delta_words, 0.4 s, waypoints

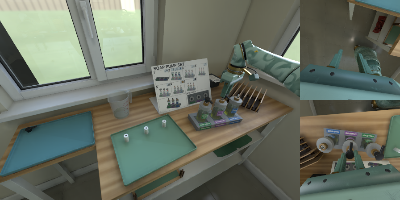R 386 359 527, 0 100 0, -84 0 -55, 24. L -496 327 34, -1 100 0, 91 1 40, 46. Base. Head -24 37. Camera 553, 0 60 80, 100 0 0

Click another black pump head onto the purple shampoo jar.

R down 4 near 1 close 24 L right 0 B500500500 E500500
